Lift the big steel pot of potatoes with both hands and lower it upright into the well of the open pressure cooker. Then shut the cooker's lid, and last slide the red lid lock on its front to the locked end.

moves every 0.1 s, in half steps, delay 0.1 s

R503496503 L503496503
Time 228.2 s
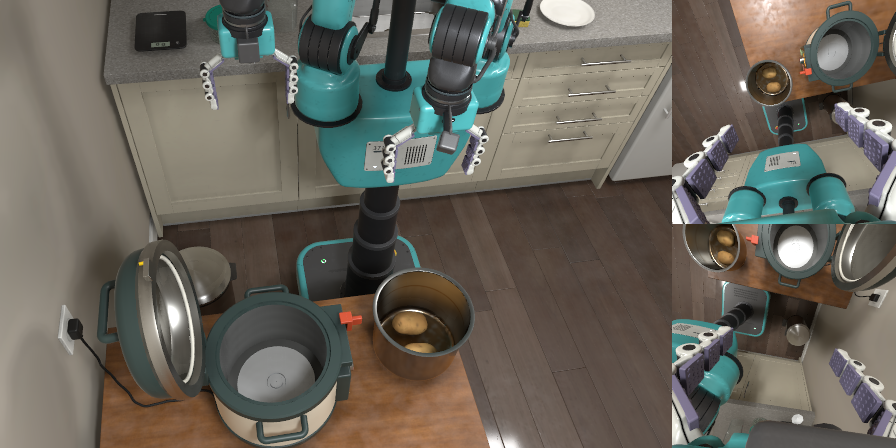C552 R468675454500600500401500485116e512612552 L540677414500600500401500486116e579615515

R503500503 L503500503
R503508503e498512499 L503510503e499514496
R503522503e500524498 L501522504e500526498
R503536503e500540498 L501536504e500542498
R503550503e500548498 L501548504e500550498
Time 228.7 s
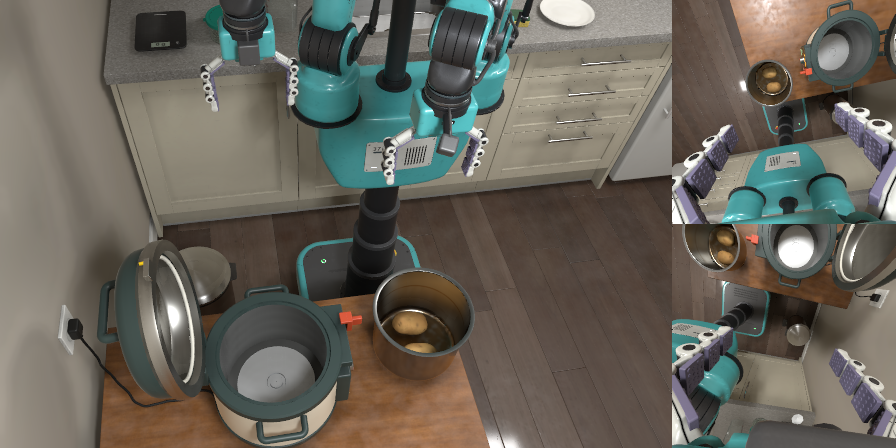C552 R468677454500600500401500485116e512614552 L540679415500600500401500486116e579616515

R503562503e500552498 L503562503e500554498
R501560504e500554498 L503560503e500554498
R501554504e500554498 L503556503e500554498
R501550504e500554498 L503550503e500556498
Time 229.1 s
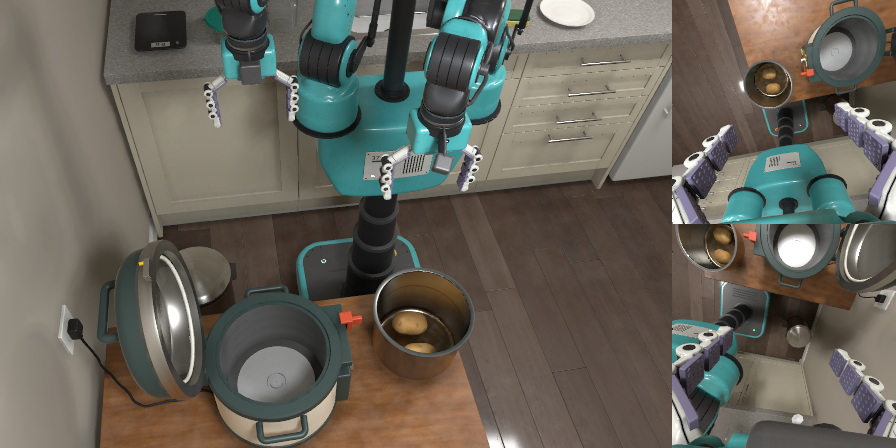C552 R468688454500600500401500485116e512624552 L540690415500600500401500486116e579627515

R503550503e498554499 L503550503e499556496
R502552501e498554499 L503552503e499556496
R502552501e498554499 L502552501e499556496
R502552501e498554499 L502552501e499556496
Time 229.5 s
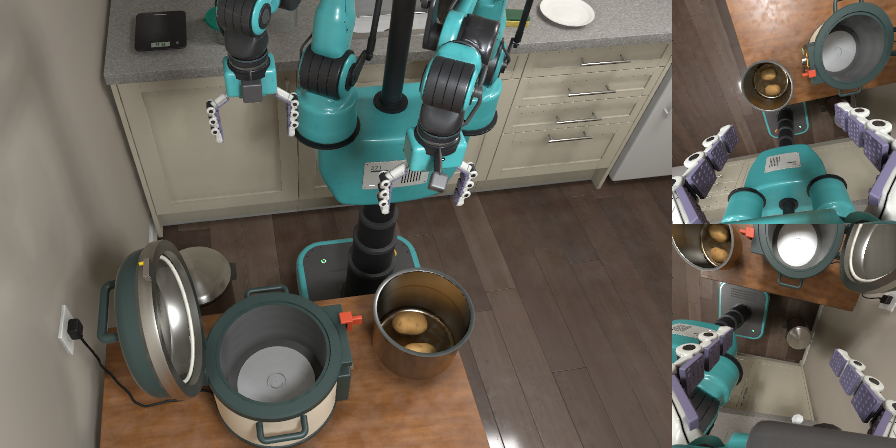C552 R468696454500600500401500485116e512631552 L540698415500600500401500486116e579634515

R503552503e500554498 L500552502e500556498
R503550503e500554498 L501550504e500554498
R503548503e500554498 L501548504e500554498
R503548503e500554498 L503548503e500554498
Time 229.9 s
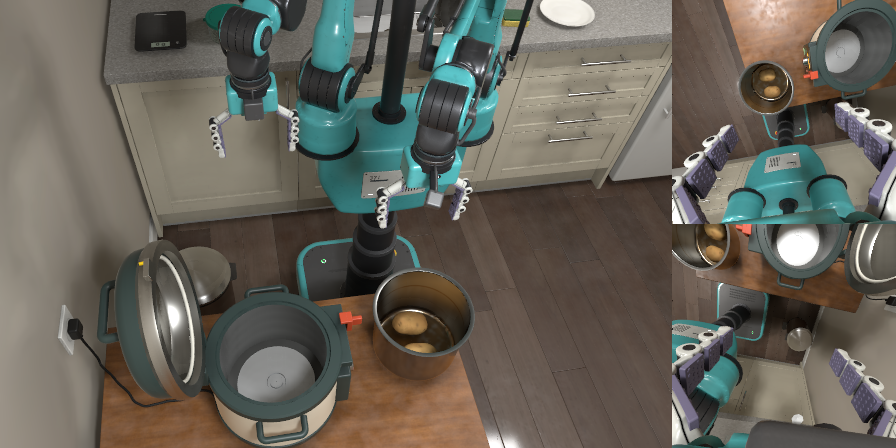C552 R468705454500600500401500485116e512640552 L540707414500600500401500486116e579643515

R503548503e500554498 L503548503e500554498
R501550504e500554498 L503550503e500554498
R501548504e500554498 L503548503e500554498
R501542504e500554498 L503542503e500554498
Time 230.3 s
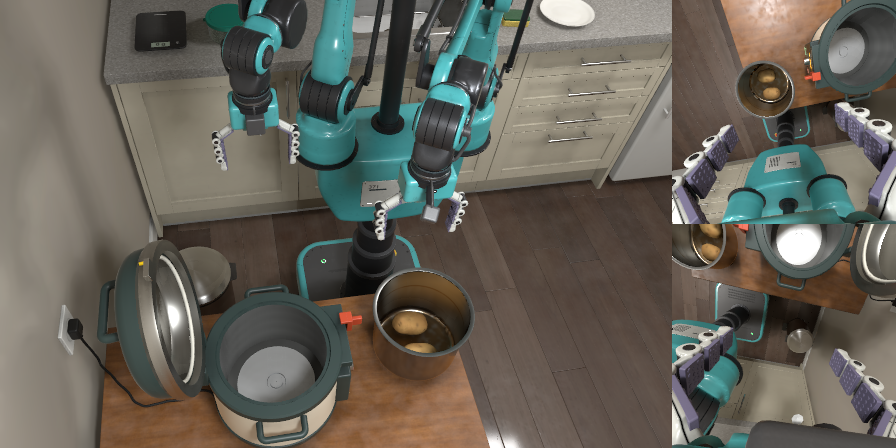C552 R468714454500600500401500485116e512649552 L540716415500600500401500486116e579652515

R503530503e500546498 L503530503e500548498
hold
hold
hold
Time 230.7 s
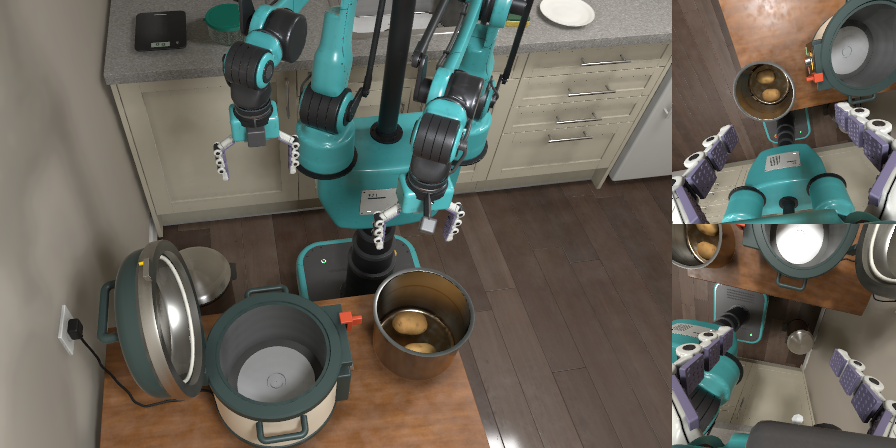C552 R468720454500600500401500485116e512657552 L540722415500600500401500486116e579660515

L500500502
L500500502
hold
hold
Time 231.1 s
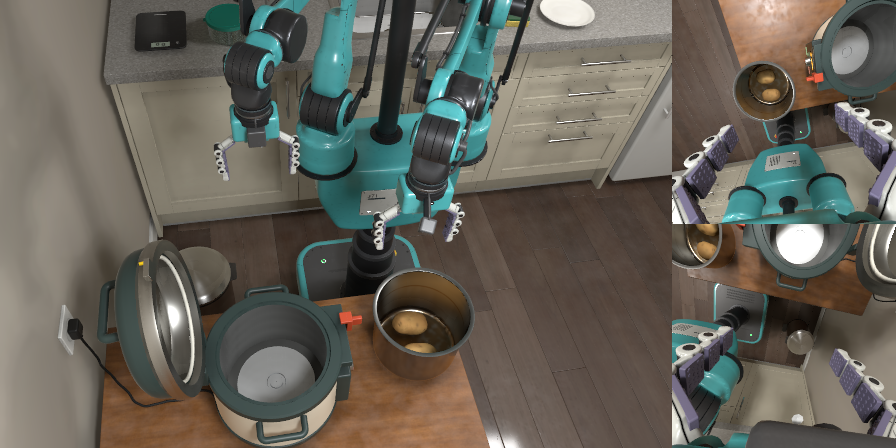C552 R468720454500600500401500485116e512657552 L540722415500600500401500486116e579660515

R516514498500500500490 L514514507500500500490
R532532490498500500472 L526532512498500500472
R555558482498502500500 L544554518498502500500
R574574475496502501469 L557570521496502501460
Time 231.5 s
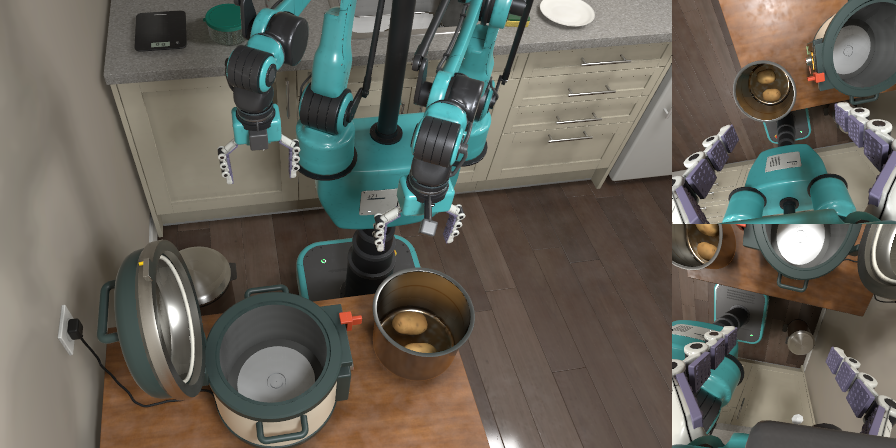C552 R470722454500600500401500485101e512657552 L541724415500600500401500486115e580659515

R585584470496504499500 L566582525496504499469
R593590466496504499475 L570588525494504500476
R594592464493504498500 L573588527494504500500
R598592463493504498477 L573588529494504500477
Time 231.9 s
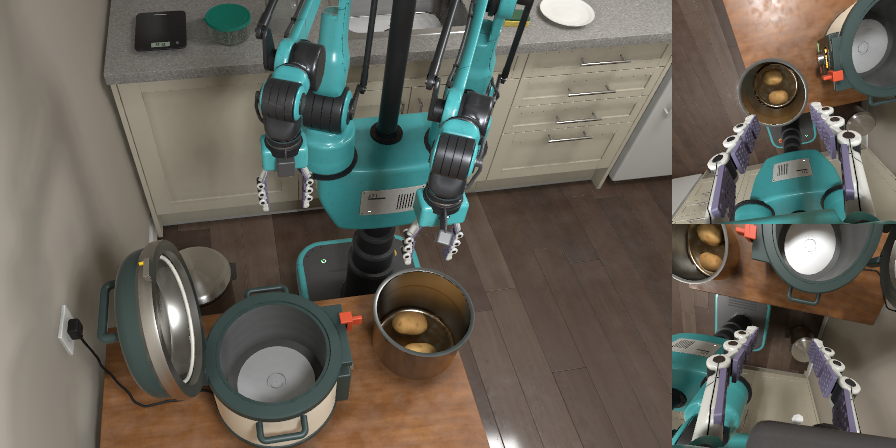C552 R483736448500600499401499487059e508657552 L551738418500600497401500488059e583657521

R598590465493504498500 L575588528494504500500
R598590465493506498500 L575588528493504498500
R598592465493506498500 L575588526493504498500
R598592463493506498500 L573588529495504497500
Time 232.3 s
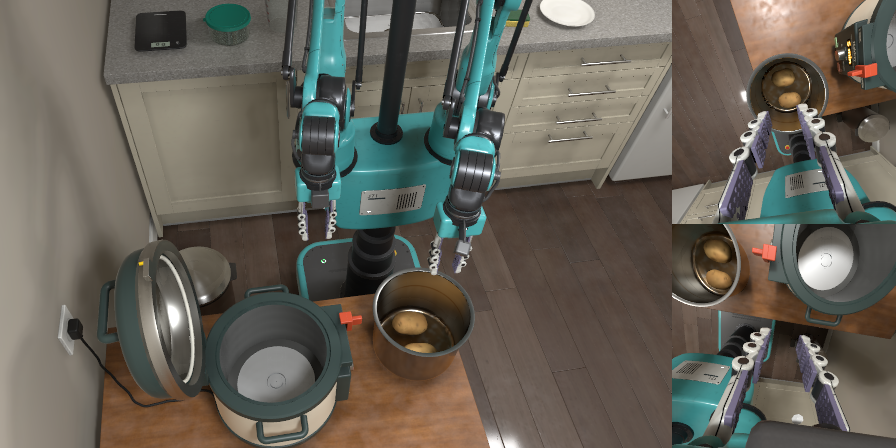C552 R498752442500600495401499489036e503655545 L563753422500600494400499490036e586656525

R596594463493504498500 L573590527494506500500
R594594464493504498500 L571592527494506500500
R593596466493504498500 L570594525494504500500
R589598467493506498500 L566596525493504498500
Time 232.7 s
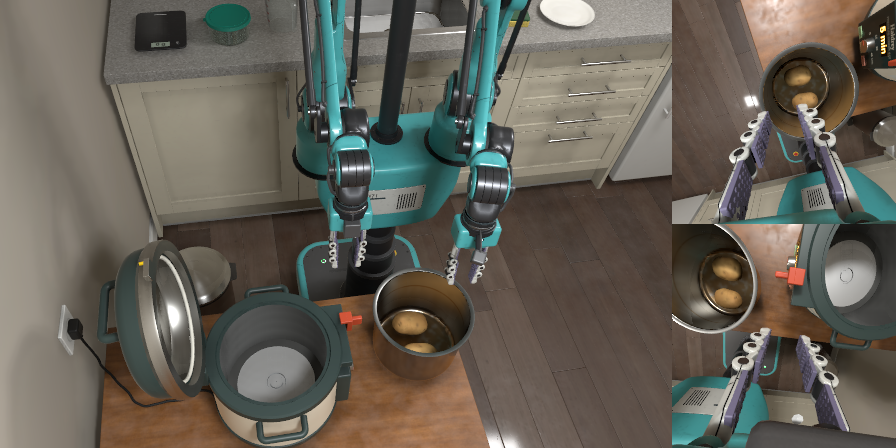C552 R514768436500600492400499492036e503654530 L575769427500599490400499493036e588656524

R579602472493506498500 L559598522493504498500
R566602475 L551598520495504497500
R547590484496502499500 L535588516
R529572491 L521570511
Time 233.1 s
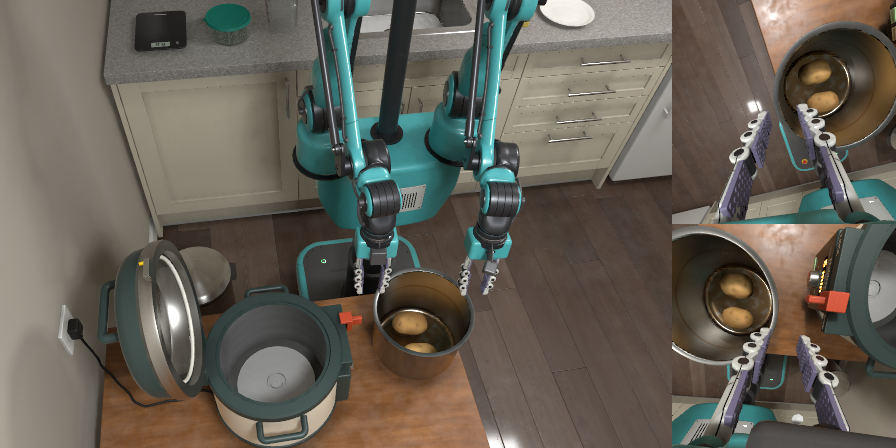C552 R528786430500599488400499496036e508657510 L585786430500599486400499496036e589658516

R512542497 L510542506
R504518501 L503518505
hold
hold
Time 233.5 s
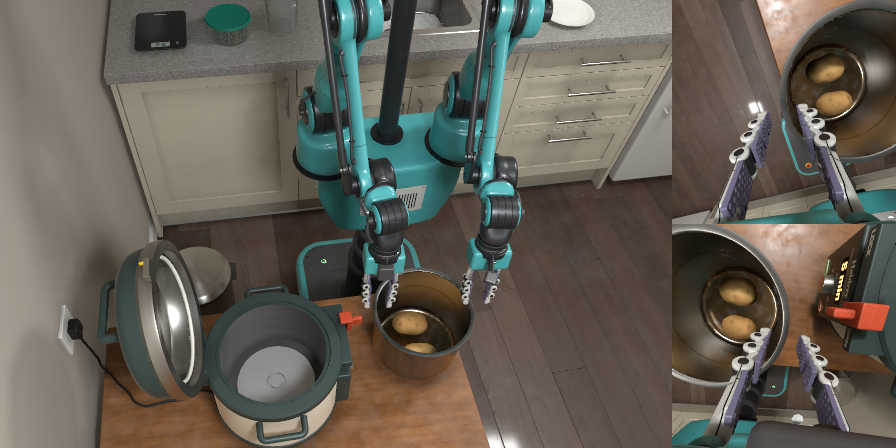C552 R532795429500599487400499496036e512660500 L588795431500599486400500496036e590661508

hold
hold
hold
hold
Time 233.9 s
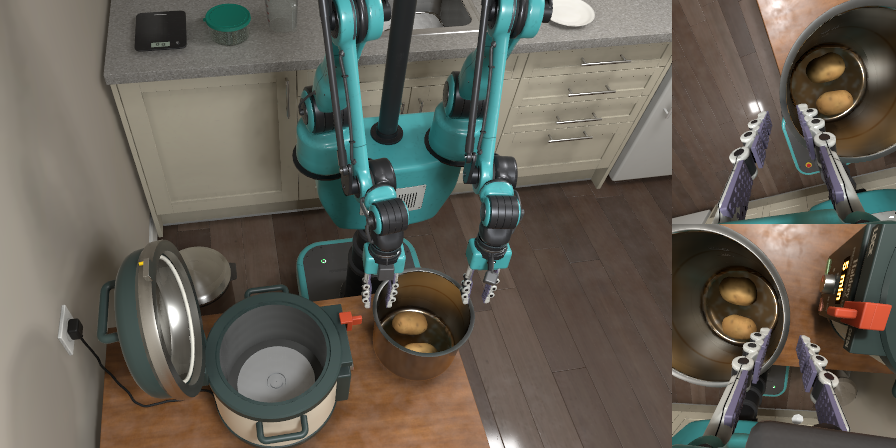C552 R532795429500599487400500496036e512660500 L588795431501599486400500496036e590662508

R499494502 L499494502
hold
hold
hold
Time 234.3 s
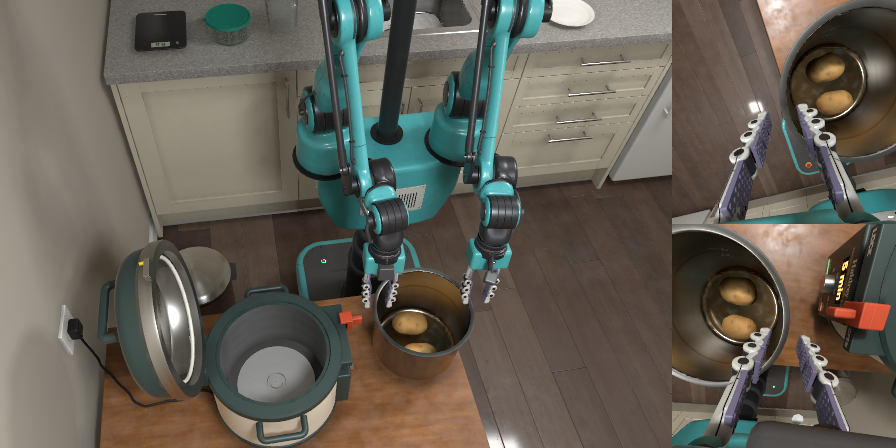C552 R532795429500599487400500496036e512660500 L588795431501599486400500496036e590661508

hold
R499514502 L500514500
R499532502 L498532500498502500500
R499548502500502498500 L498546500
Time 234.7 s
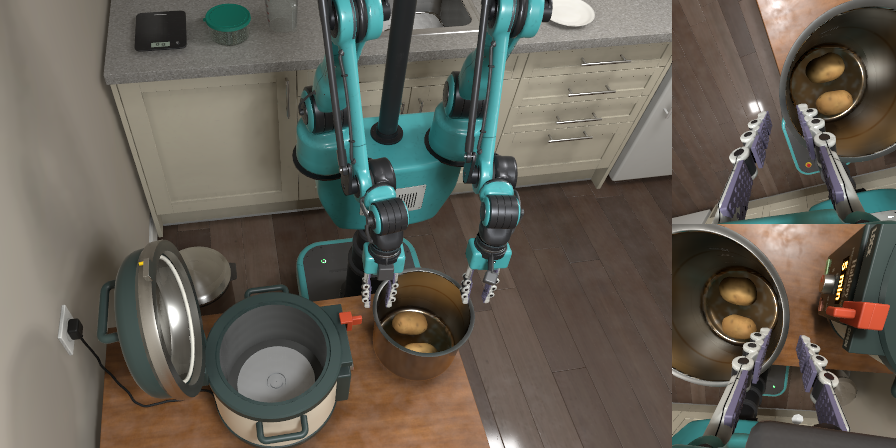C552 R532795429500599487400500496036e512660499 L588795431501599486400500496036e590662508

R500550500 L498550500
R499546502 L499546502
R499538504 L499538502
R499524504 L499524504
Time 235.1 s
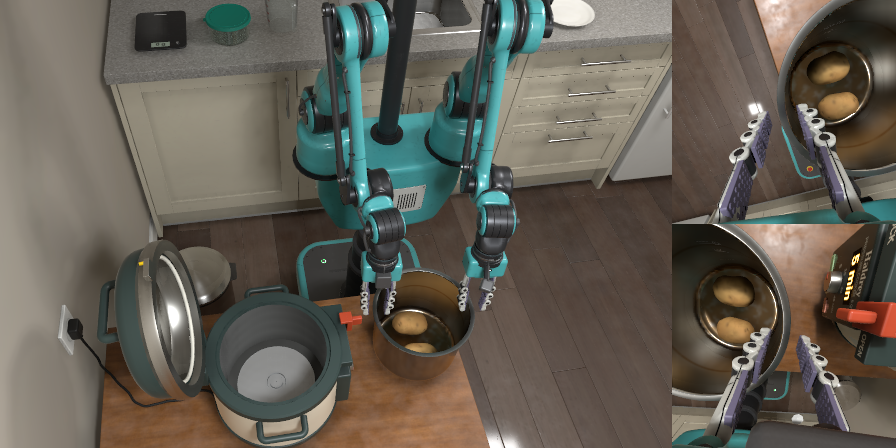C552 R532804429501599487400500497036e515664491 L588804431500599485400500497036e589666500

L500510502
hold
R500498502500500500464 L500498502500500500464
hold
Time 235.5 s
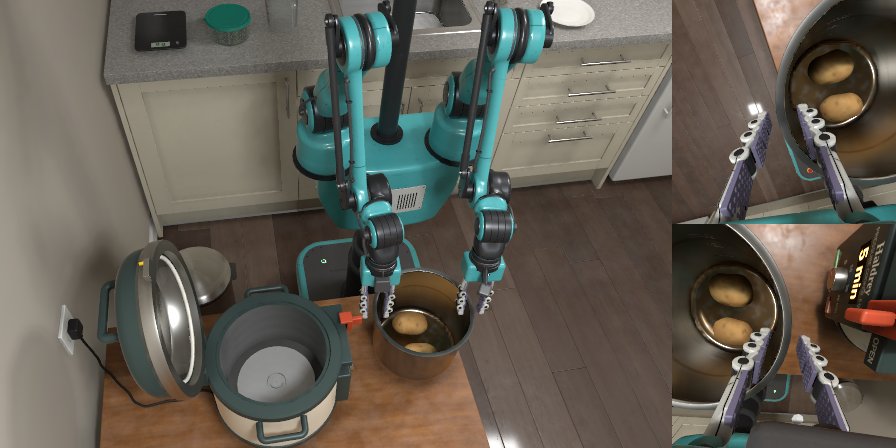C552 R531807429501599487400500497036e516666488 L588807431500599485400500497036e589668497

hold
hold
hold
R499496502500500502500
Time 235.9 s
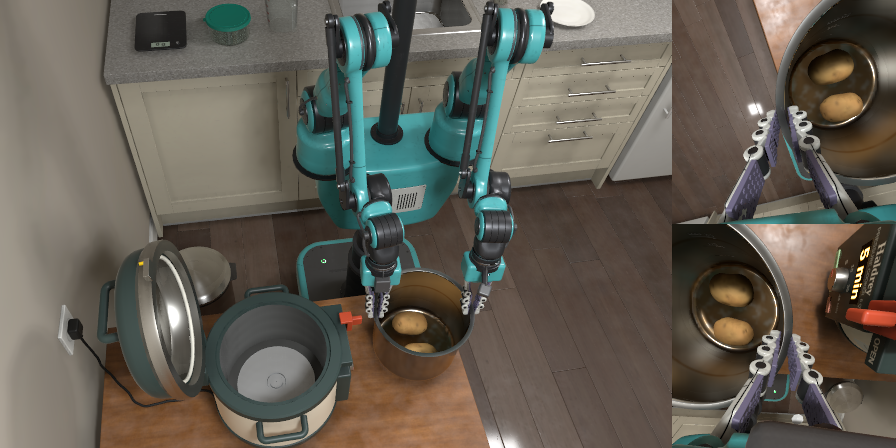C552 R532807429501599487400501497011e516666488 L588807431500599485400500497011e589668497

hold
hold
R499480502 L500480502
R499460502500502502500 L500460500
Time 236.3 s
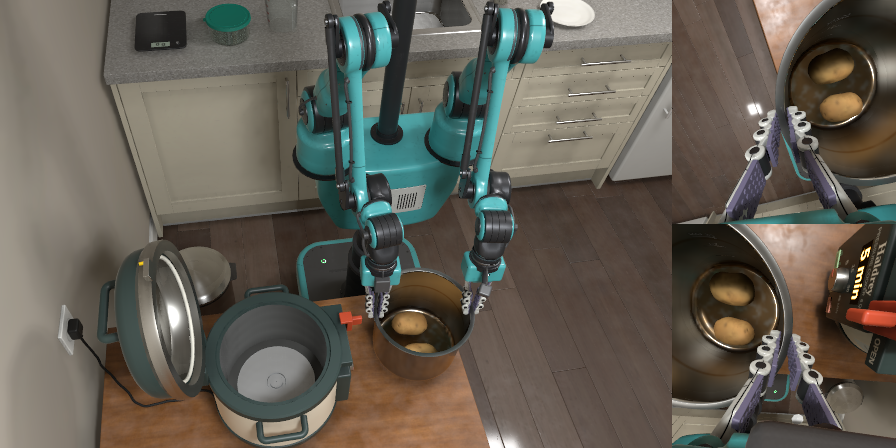C552 R532807429501599487400501496011e516666488 L588807431500599485400499497011e589668497

R499432504 L500432500500502500500
R498408507499504502500 L500408502500504498500
R498384509499506502500 L500384502500504498500
R500372508 L502372500500506498500
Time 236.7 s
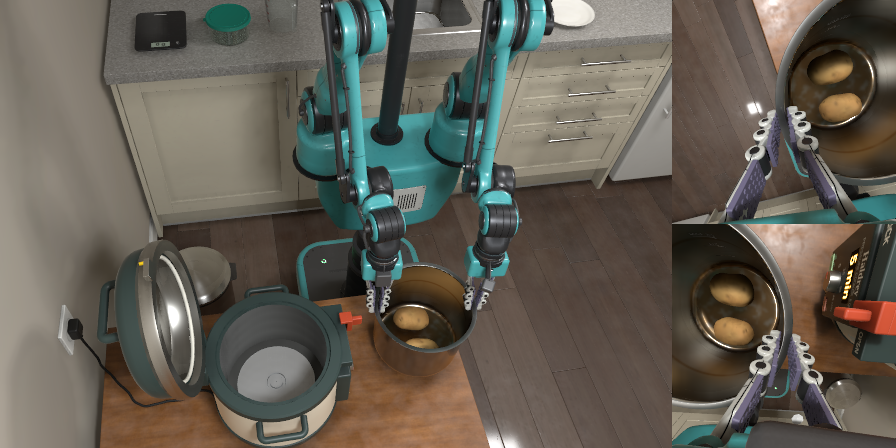C552 R532799429501599488400501497011e513662496 L588799430499599486400499498011e590663504

R500366506499506502500 L501366498
R500366506498506500500 L501366498498506499500
R500366506498506500500 L501364498498506499500
R500366508498506500500 L500364498498506499500
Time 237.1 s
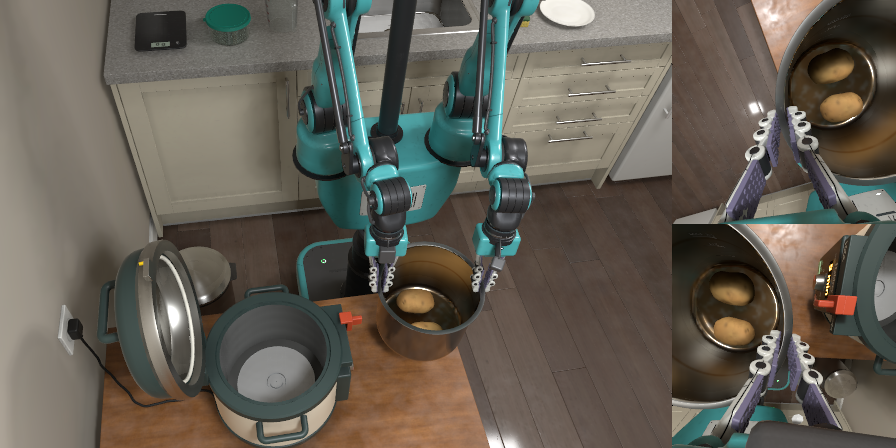C552 R532778430501599488400501500011e507655517 L588778430499599486400499500011e590657522

R500366508499506502500 L500364498500506498500
R496366507499508502500 L497366497500506498500
R483372504499510502500 L482372488500508498500
R465380499499512502500 L464380478500512498500
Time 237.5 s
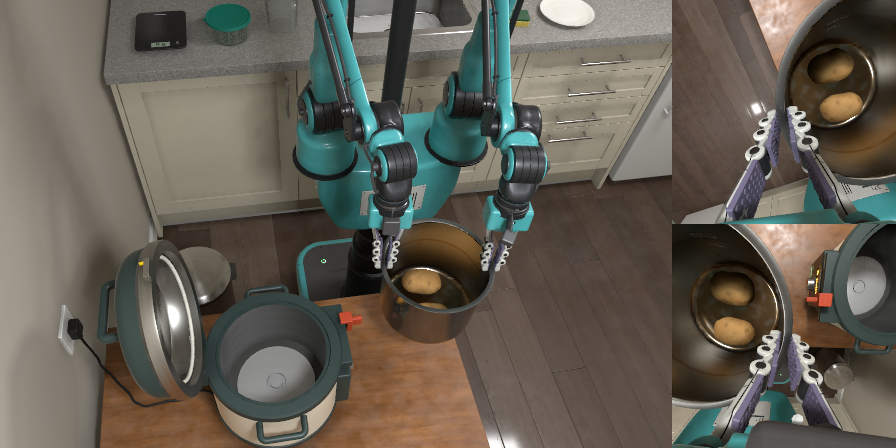C552 R532756431501599488400501503011e502654532 L588756429498599486400499504011e590654536

R436404493499516502500 L435402465500516498500
R413428489499520502500 L412428452500520498500
R397456485499522502500 L393456443498522499500
R388474481499524502500 L383474439498524499500
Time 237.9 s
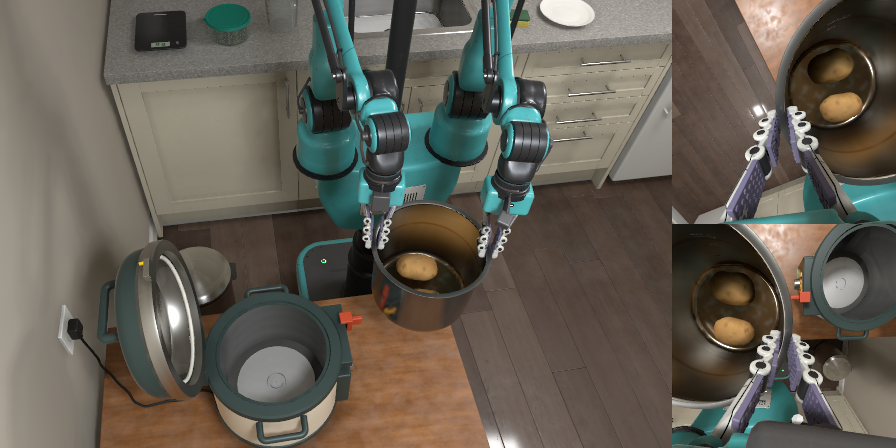C552 R523740430500599488401501511011e501654540 L579739424497599486401499511011e590654537

R388486481499524502500 L379486438498522499500
R388492481499524504500 L380492440500522498500
R388494481499524504500 L380494440500522498500
R390494480501524504500 L380496440500522498500
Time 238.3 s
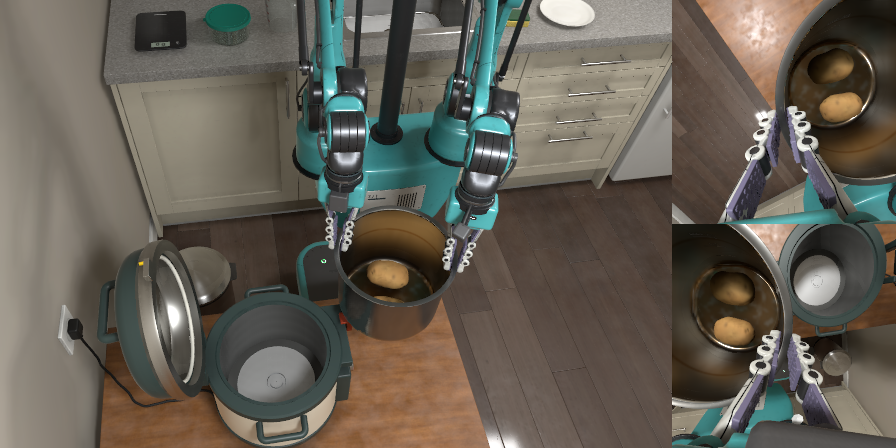C552 R505737426499599487403502524011e502654540 L560737413496599486403499524011e586656525

R390494482499524504500 L378496440498524500500
R392494482499524504500 L380496440498522500500
R394494481499524504500 L380496442498522500500
R396494481501522504500 L381496444498522500500
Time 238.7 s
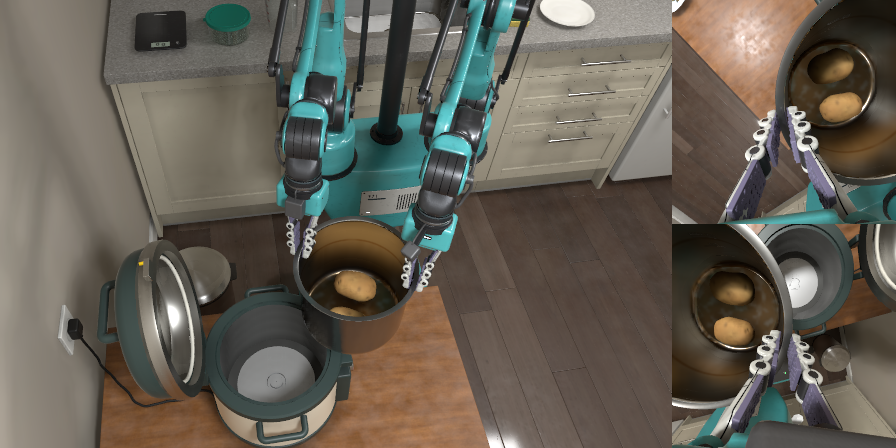C552 R487737422497599488407502536011e503654535 L539737402494599487407499536011e579661511

R400494480501522504500 L382496443498522500500
R402496481501522504500 L387498444498522500500
R409500484501522504500 L392502449498520499500
R416504484501520504500 L399506453498520500500
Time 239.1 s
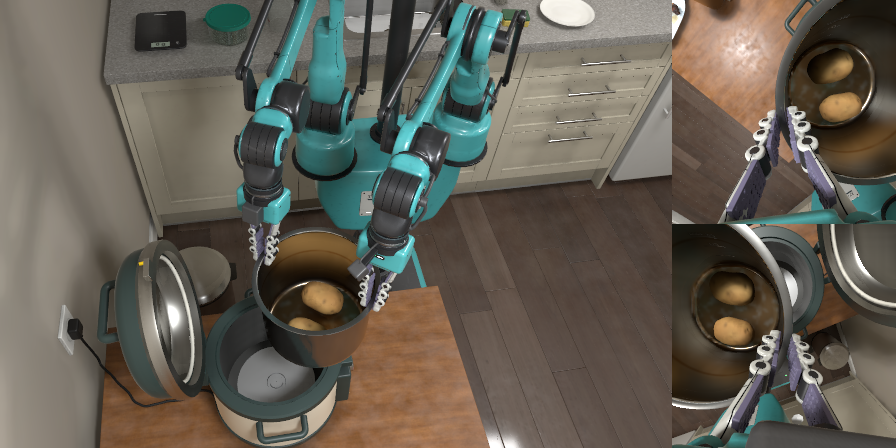C552 R469737418496599488412502547011e502654528 L519737392493599488412499547011e569670498

R424508486501518504500 L409512457498518500500
R433514488501516504500 L418518463498516500500
R450520492501512504500 L439524472
R468522496501508504500 L461526483498508499500
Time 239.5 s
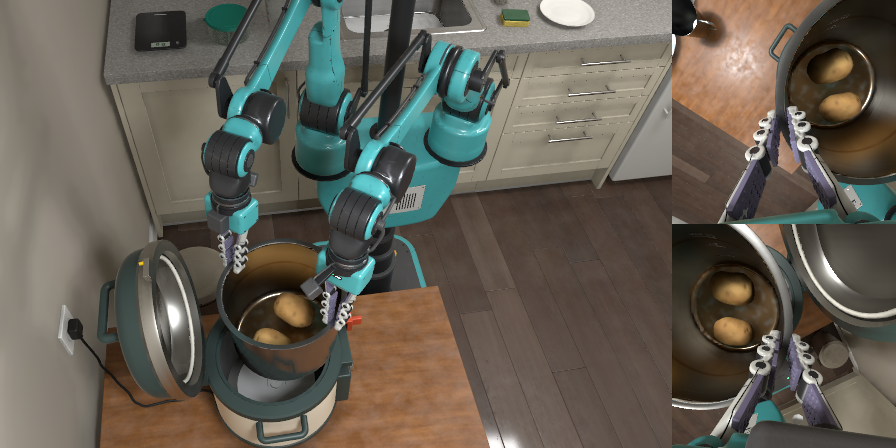C552 R454740415494599489417502556011e498655519 L501740383491599489417499556011e558686484

R486514501501506506500 L482518494
hold
hold
hold
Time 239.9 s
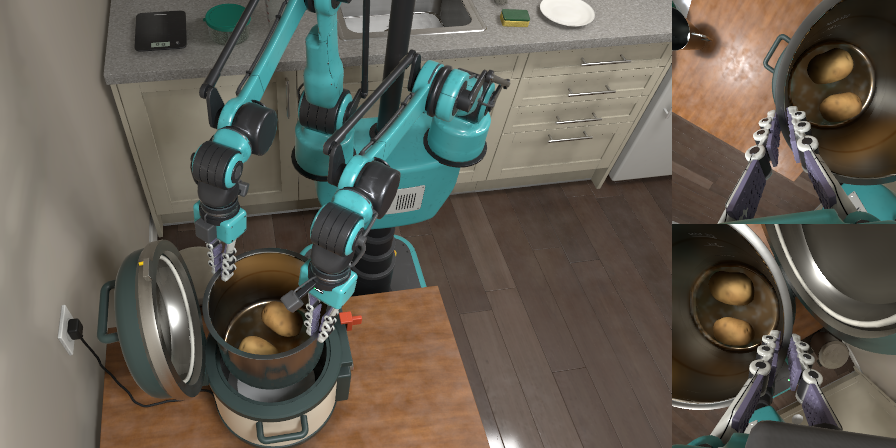C552 R451744414493599489419501558011e497655518 L497743381491599489419499558011e556689483

hold
R500494502
hold
hold
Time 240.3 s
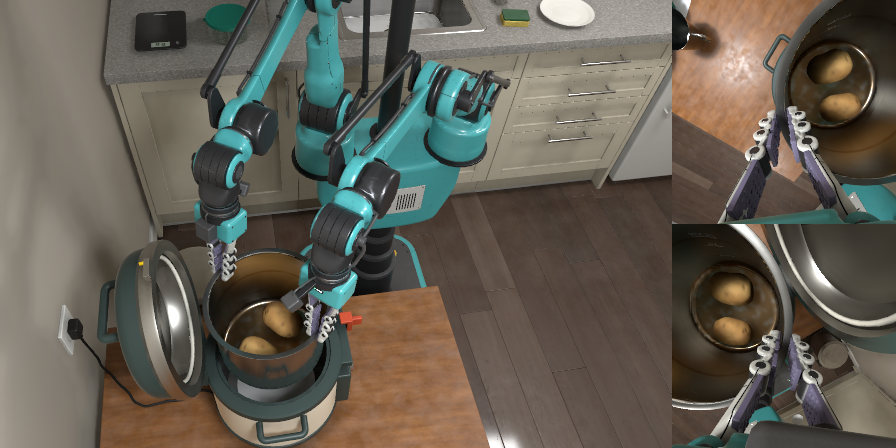C552 R451744414493599489419500558011e497655518 L497744382491599489419499558011e556689482

R503492505
hold
R503492505
hold
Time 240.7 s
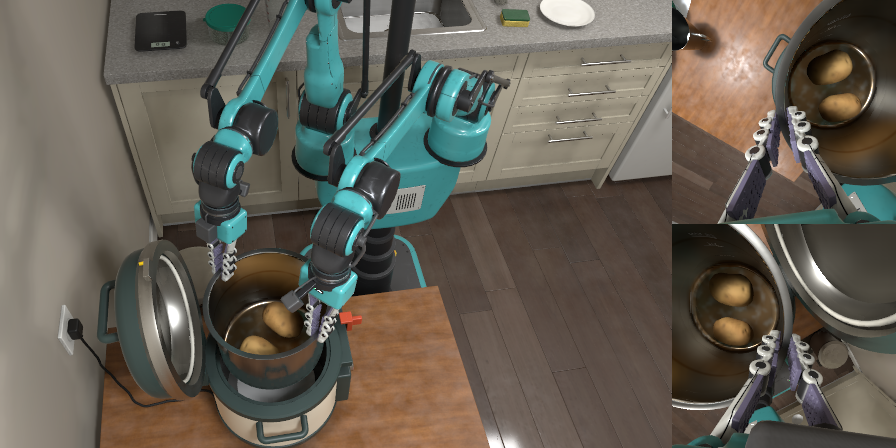C552 R451744414493599489419500558011e497655518 L497744382491599489419499558011e556689482

hold
R505510505 L505510505
R506530507 L507530504
R505552505 L507552504
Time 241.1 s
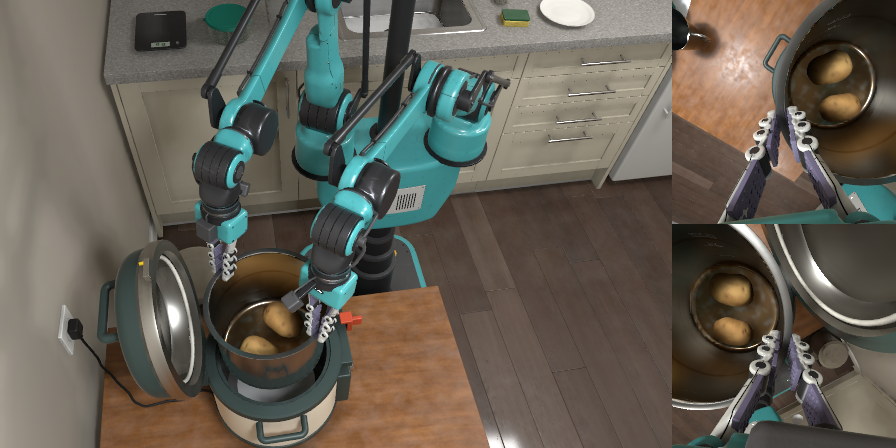C552 R452744415493599489419500559011e497655518 L497744382491599489419499558011e556689483

R503566505 L505566505
R503574503 L503574503
R501576504 L503576503
R501576504 L503576503
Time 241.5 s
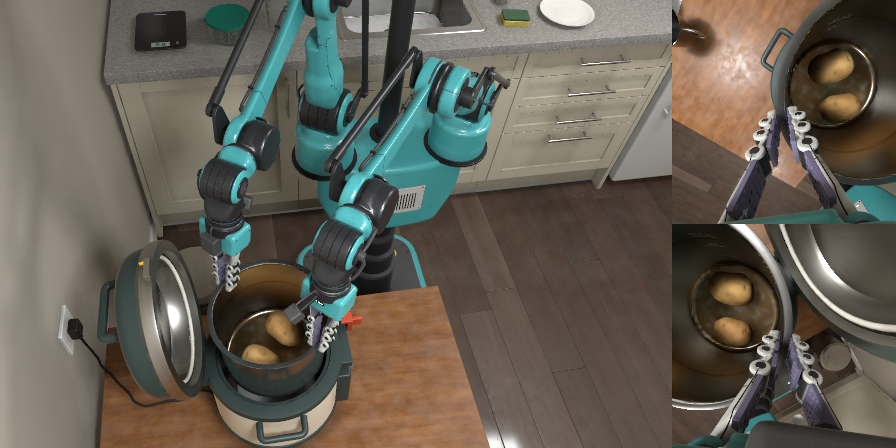C552 R452755415492599489419500559011e495656514 L498755382491599489419499558011e556688483

R503576505 L503576505
R503576505 L503578505
R503576505 L503576505
R501572504 L503574503
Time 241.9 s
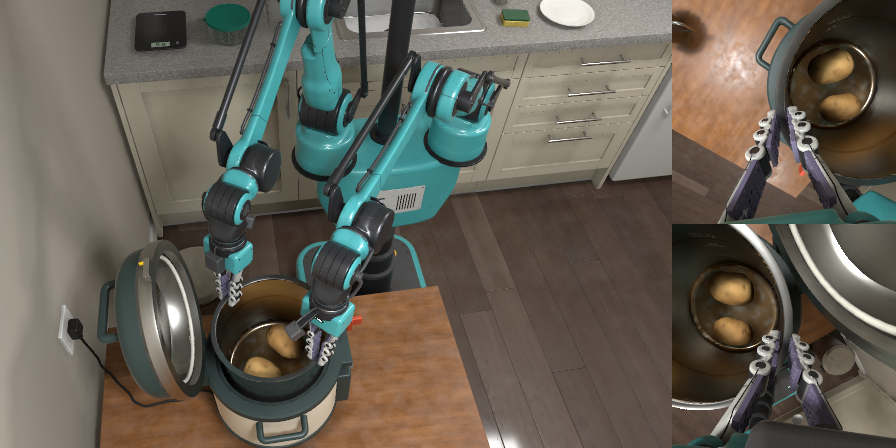C552 R452770415492599489419500559011e493658507 L498770382491599489419499558011e556690482

R503568503 L503568503
R503558503 L503558503
R503546505 L505548503
R505536505 L505536505
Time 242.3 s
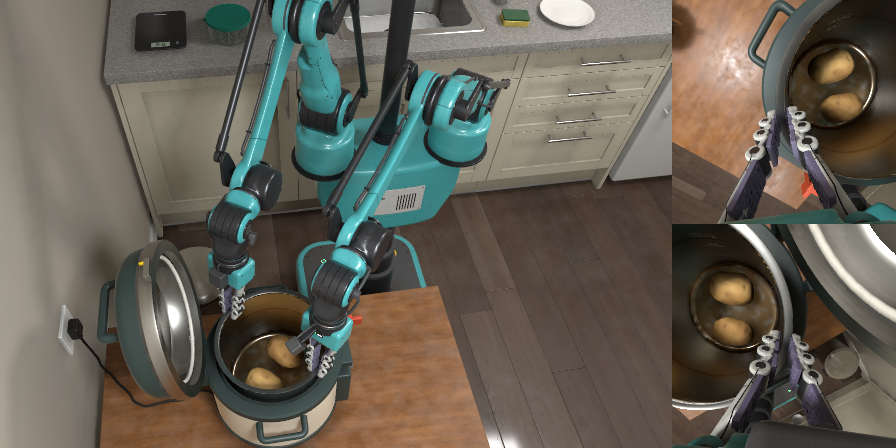C552 R452783415492599489419500559011e489661499 L498783382491599489419499558011e555693480

R505528505 L505528505
R503522503 L505520503
R503516503 L503516503
hold
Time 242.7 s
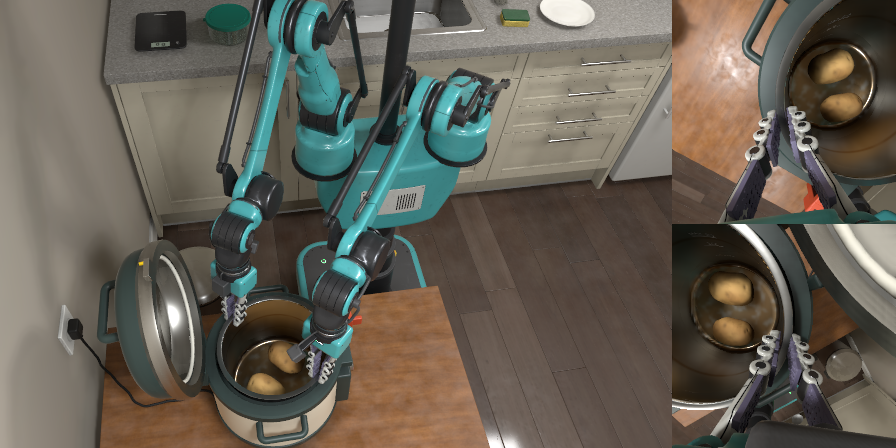C552 R453790415492599489419500559011e488663495 L498790382491599489419499559011e554695479

L503500503
hold
hold
L503492503
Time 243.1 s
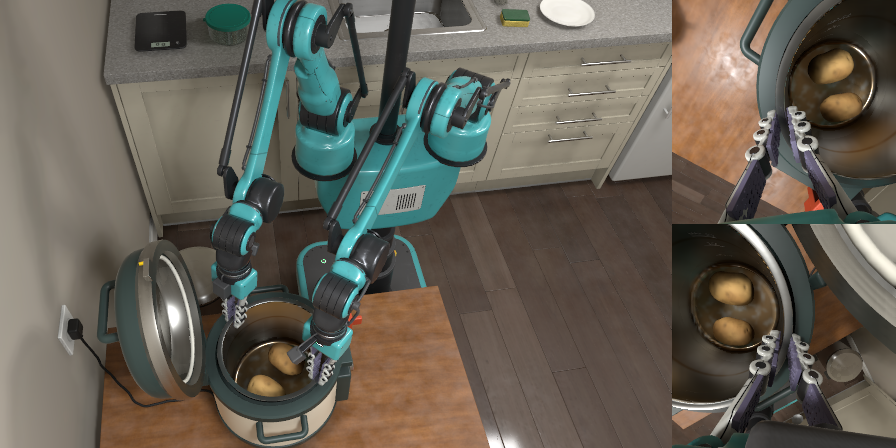C552 R453791415492599489419500559011e487664494 L498791382491599489419499559011e554696478

hold
hold
hold
R500498502500500500517 L502496501500500500517
